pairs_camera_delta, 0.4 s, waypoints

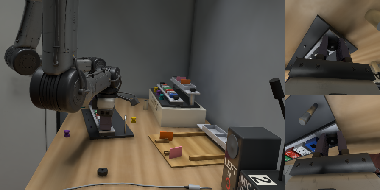R -129 106 973, -6 98 21, 1 21 -98, 25. L -223 34 1280, -6 98 21, 68 -12 73, 24. Camera 362, 6 -98 -21

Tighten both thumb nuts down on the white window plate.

R: position x=+1 y=-2 z=+0 rotation rx=+0.0 ry=+0.5 rz=+0.0 grip=-25 | L: position x=+1 y=-1 z=-2 rotation rx=-3.0 ry=+54.0 rz=+11.6 grip=-24
